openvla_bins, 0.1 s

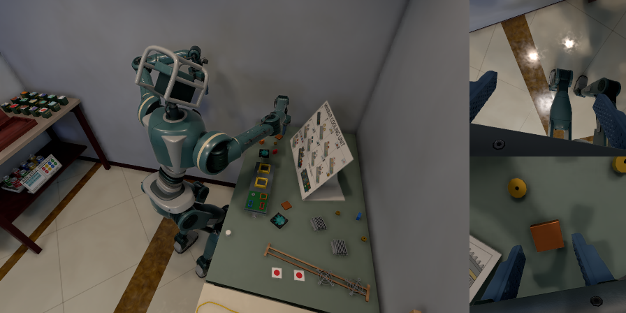R 271 -156 1536, 3 73 69, -77 -42 48, 54. L -205 -395 1472, 2 72 69, 72 47 -51, 110. Base. Camera 1011, -2 -72 -69

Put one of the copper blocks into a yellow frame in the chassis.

128 130 131 128 128 128 125 128 128 128 128 128 128 255 128 128 128
